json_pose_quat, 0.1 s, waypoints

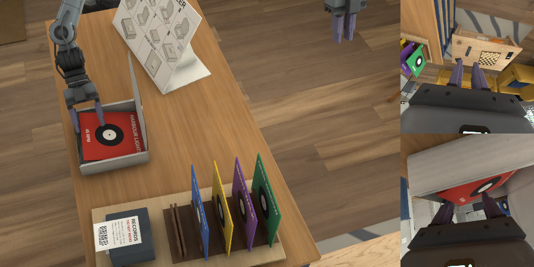R 293 -482 60, 77 2 -64, 5 99 10, 65. L 428 227 341, 34 0 -94, 0 100 0, 23. Base. Camera 1217 -434 1181, -57 19 -80, 31 95 1
{"right": {"position": [0.293, -0.482, 0.060], "rotation": [0.423, 0.044, 0.904, 0.034], "gripper": 0.065}, "left": {"position": [0.428, 0.227, 0.341], "rotation": [0.173, 0.002, 0.985, 0.000], "gripper": 0.023}, "base": [0.000, 0.000, 0.000]}

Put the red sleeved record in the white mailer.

{"right": {"position": [0.293, -0.487, 0.091], "rotation": [0.421, 0.046, 0.905, 0.040]}, "left": {"position": [0.429, 0.227, 0.341], "rotation": [0.174, -0.002, 0.985, 0.000]}}
